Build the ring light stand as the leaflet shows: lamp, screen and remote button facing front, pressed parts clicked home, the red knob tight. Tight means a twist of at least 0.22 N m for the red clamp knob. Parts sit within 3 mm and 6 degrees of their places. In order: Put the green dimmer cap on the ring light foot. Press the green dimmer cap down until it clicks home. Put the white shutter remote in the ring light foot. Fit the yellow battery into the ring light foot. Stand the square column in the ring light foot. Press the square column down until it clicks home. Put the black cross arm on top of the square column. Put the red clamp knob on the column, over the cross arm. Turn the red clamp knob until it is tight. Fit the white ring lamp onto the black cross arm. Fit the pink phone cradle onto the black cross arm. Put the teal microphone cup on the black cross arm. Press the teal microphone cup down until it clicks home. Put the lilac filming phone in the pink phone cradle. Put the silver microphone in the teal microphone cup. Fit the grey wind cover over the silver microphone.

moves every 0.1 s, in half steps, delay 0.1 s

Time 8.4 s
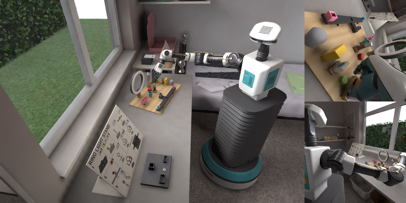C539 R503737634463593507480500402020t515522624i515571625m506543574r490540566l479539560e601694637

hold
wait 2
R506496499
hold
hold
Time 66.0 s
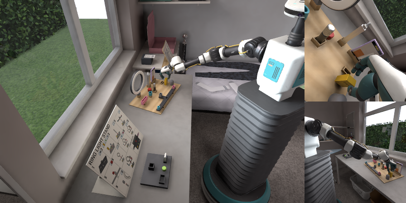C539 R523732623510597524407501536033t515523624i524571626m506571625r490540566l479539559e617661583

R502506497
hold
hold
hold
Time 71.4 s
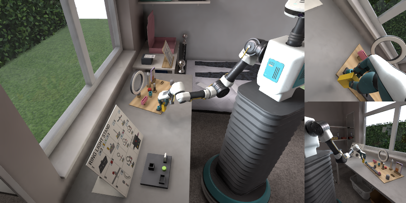C539 R514727524507596526405498533013t515535626i521565628m502563630r490540566l479539559e611695522

B518520520
B527530529
B533538536
B538544541
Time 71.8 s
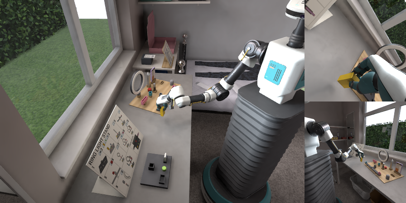C539 R510726507505597525404498527013t515535626i521565628m502563630r490540566l479539559e606695508

B539546543
B538545543
B536541540
B530534533
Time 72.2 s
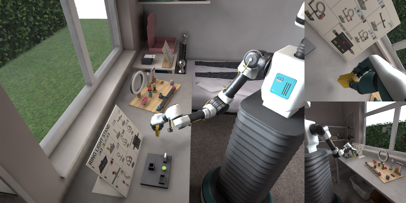C539 R500727458502596527401498515013t515535626i521565628m502563630r490540566l479539559e596695475

B523526525
B514516516
hold
hold
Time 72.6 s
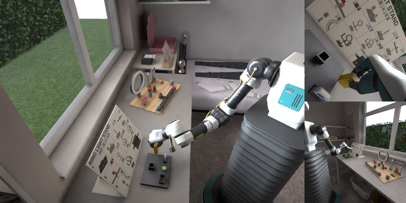C539 R498726429500596527400498507013t515535626i521565628m502563630r490540566l479539559e592695454

hold
hold
hold
hold
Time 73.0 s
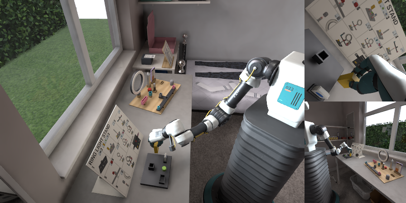C539 R498727432500597526400498507013t515535626i521565628m502563630r490540566l479539559e592695455

hold
hold
hold
R506488482
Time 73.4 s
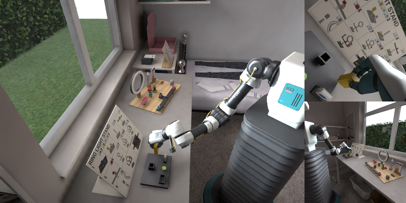C539 R498727430500596526400498507013t515535626i521565628m502563630r490540566l479539559e592695454

R508480459500500503500
R511472437502500504500
R513470423502500504500
R514472412502500504500
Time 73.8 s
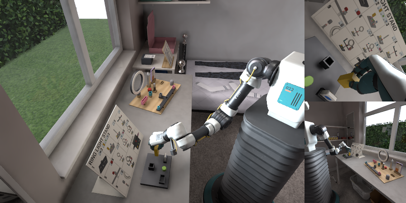C539 R500723421498596527400496507013t515535626i521565628m502563630r490540566l479539559e593694442

R517480404502500504500
R520490401502500504500
R520500408502500504500
R520504421502500504500
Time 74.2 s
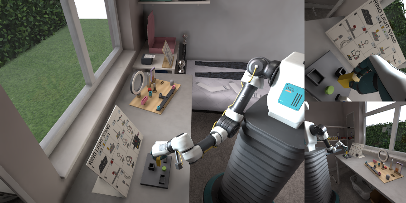C539 R502720403496596528400494507013t515535626i521565628m502563630r490540566l479539559e595690429

R517508438
R513512458500500503500
R510514475
R507508490
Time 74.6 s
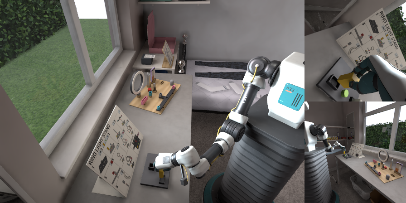C539 R505723388494595530401491507013t515535626i521565628m502563630r490540566l479539559e598686419

R504500498
R503498500
hold
hold
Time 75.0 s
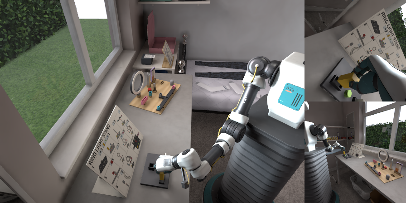C539 R506724387494595530401491507013t515535626i521565628m502563630r490540566l479539559e598686419

R503502500
R503510500
R502512501
R502508501
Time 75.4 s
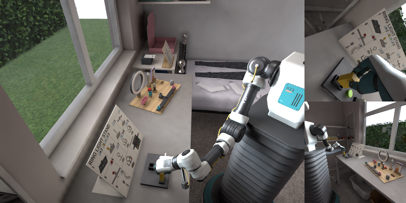C539 R506726387494595530401491507013t515535626i521565628m502563630r490540566l479539559e598686419

R503506500
R503506500
R503504500
R503504500
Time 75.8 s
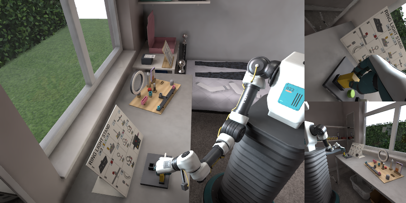C539 R506728387494595530401491507013t515535626i521565628m502563630r490540566l479539559e598686419

R503502500
hold
hold
R503504500t502523492i501479494m504482491r500500498l500500499
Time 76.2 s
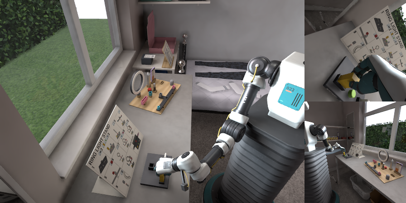C539 R506729387493595530401491507013t514535626i521565628m502563630r490540566l479539559e597686420

R503508500500500503500t505540480i498470488m503473485r500500497l500500497
R506512499t508553466i495463483m501467479
R506516499t506555464i492466483m498469481r500500497l501500497
R503520500t506554465i492467484m498470482r500500497l501501497
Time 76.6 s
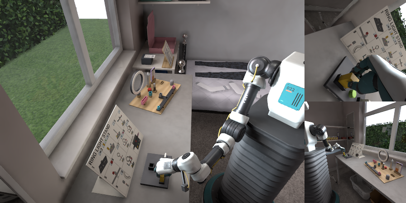C539 R506730387492595530401490507012t518533626i525562628m506560628r490540564l479539557e598686420

R503522500
R502530501r500500497l500500498
R502536504i492466483m498469481r500500497l500500498
R502542504
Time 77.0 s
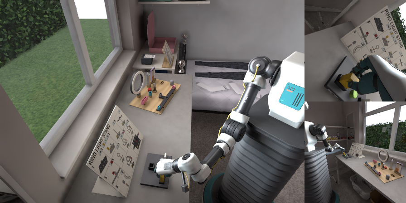C539 R506731387491595530401488507012t517533626i525561628m506560628r490540560l479540554e597686420

R502548504
Rr500501498l500501498
hold
R506528499
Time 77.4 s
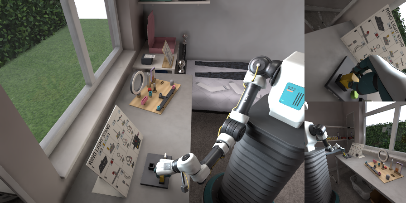C539 R505732388491595530401488508012t516533626i525561628m506560628r490540558l479540552e597686420

R506518499501498498500r499501499l500501499
R506516499
hold
Rr500502499
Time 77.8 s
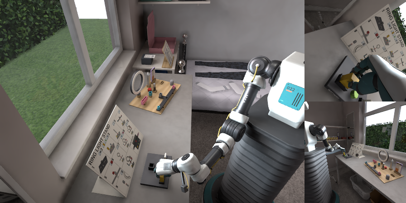C539 R505732388491595530401489508012t517533626i525561628m506560628r490541556l478542551e597686420

hold
R507514497
R505506496
R506496495
R505494494
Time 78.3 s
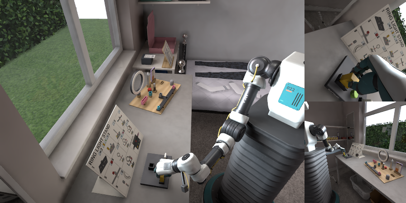C539 R505732388492595530401489507012t517533626i525561628m506560628r490543556l478542550e597686420

R505492494
hold
hold
Rt503544478i494474489m499476487
R505494494t500516495i498491497m500491496
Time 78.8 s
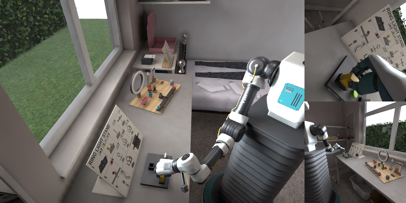C539 R505732388492595530401490507012t517533626i525562628m506560628r490543556l478542550e598687420

R505496494t500499500i499501500m500501500
R505498494t499497500i498503500m499503500
R504496495t500495499i499504499m499504499
R505492496t499487498i500512497m500513497r500498504l500499503
